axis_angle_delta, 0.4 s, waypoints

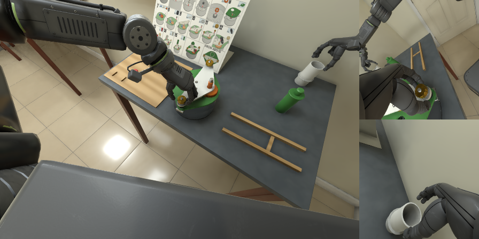R 687 -450 111, 0 0 -100, 98 20 0, 63, tips 13 2 104, 20 77 106, 5 77 105, -9 33 55, -18 33 50. L 393 57 132, 1 2 -100, 8 100 2, 33, tips 13 -16 104, 20 -62 106, 5 -62 105, -8 -35 53, -18 -33 47. Base. Head 10 60. Camera 120 12 487, 49 9 -87, 17 -98 0

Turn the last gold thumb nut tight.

right position: 0.0 -0.1 -0.1; gripper: 6.3; thumb: 0.0 0.0 0.0; index: 0.1 0.0 0.0; ring: 0.0 0.0 0.0; little: 0.0 0.0 0.0
left position: -0.2 -0.3 0.3; rotation: -0.06 0.01 1.00 25.1; gripper: 0.8; thumb: 0.0 -0.5 -0.1; index: 0.0 0.4 -0.1; middle: 0.0 0.3 -0.1; ring: 0.0 0.1 0.3; little: 0.1 0.0 0.3
base: 0.0 0.0 0.0
